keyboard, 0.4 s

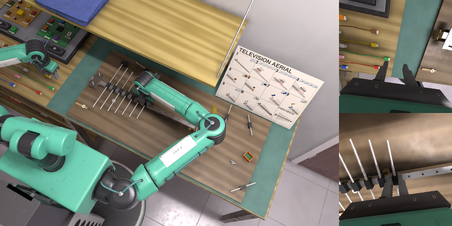R -65 1279 606, 0 100 -1, 89 0 -45, 15. L -526 1221 720, 1 100 1, 89 0 -45, 40. Base. Camera 1343, 4 92 40, 100 -4 0

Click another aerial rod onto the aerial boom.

R> r17 w1 x15 L> w1
